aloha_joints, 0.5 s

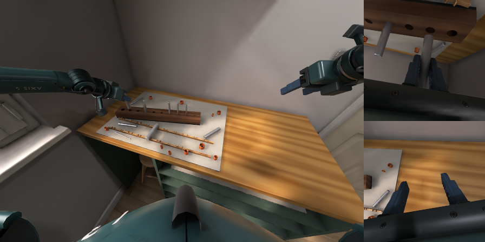R joints 121 79 -97 120 -99 78 42, 471 -351 233, 64 -1 -77, 0 -100 1, 60. L joints 125 53 -138 100 -101 28 -139, 607 280 110, 68 -20 -70, 26 96 -1, 16. Torso joints 266. Base. Head 1 42. Camera 113 2 418, 74 2 -67, 3 -100 0
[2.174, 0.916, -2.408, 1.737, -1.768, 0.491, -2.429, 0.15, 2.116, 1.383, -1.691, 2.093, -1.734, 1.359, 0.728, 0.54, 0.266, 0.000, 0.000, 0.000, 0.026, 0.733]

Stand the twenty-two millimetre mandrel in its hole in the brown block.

[2.086, 0.936, -2.335, 1.723, -1.832, 0.503, -2.412, 0.00, 2.118, 1.382, -1.689, 2.091, -1.732, 1.362, 0.726, 0.54, 0.265, 0.000, 0.000, 0.000, 0.027, 0.733]
